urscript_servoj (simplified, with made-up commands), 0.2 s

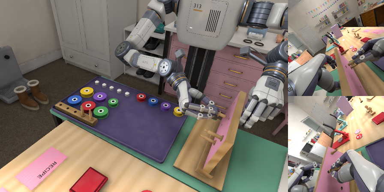R joints 48 17 -61 96 25 -33 123, 595 147 159, 7 99 -14, 96 -10 -26, 1, tips 15 35 124, 24 50 126, 6 51 125, -10 42 57, -22 42 52. L joints 110 63 -119 119 40 -43 81, 587 237 162, 28 -16 -95, -96 4 -29, 46, tips 15 -16 124, 24 -77 126, 7 -77 125, -10 -40 66, -21 -39 59. Torso joints 645. Base. Camera 1086 122 535, -73 -31 -60, -43 90 6
right: servoj([0.8378, 0.2985, -1.0674, 1.6703, 0.4416, -0.5699, 2.1403])
right: rq_move(253)
right: set_thumb([0.015, 0.035, 0.124])
right: set_index([0.024, 0.050, 0.126])
right: set_middle([0.006, 0.051, 0.125])
right: set_ring([-0.010, 0.042, 0.057])
right: set_little([-0.022, 0.042, 0.052])
left: servoj([1.9183, 1.1073, -2.0835, 2.0730, 0.6967, -0.7575, 1.4121])
left: rq_move(132)
left: set_thumb([0.015, -0.016, 0.124])
left: set_index([0.024, -0.077, 0.126])
left: set_middle([0.007, -0.077, 0.125])
left: set_ring([-0.010, -0.040, 0.066])
left: set_little([-0.021, -0.039, 0.059])
set_torso([0.645])
set_base([0.000, 0.000, 0.0000])

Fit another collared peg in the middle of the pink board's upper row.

right: servoj([0.8373, 0.2851, -1.0671, 1.6597, 0.4351, -0.5710, 2.1391])
right: rq_move(255)
right: set_thumb([0.018, 0.042, 0.122])
right: set_index([0.024, 0.050, 0.125])
right: set_middle([0.006, 0.049, 0.125])
right: set_ring([-0.010, 0.042, 0.058])
right: set_little([-0.021, 0.041, 0.053])
left: rq_move(133)
left: set_thumb([0.015, -0.015, 0.125])
left: set_index([0.024, -0.077, 0.125])
set_base([0.000, 0.000, -0.0003])
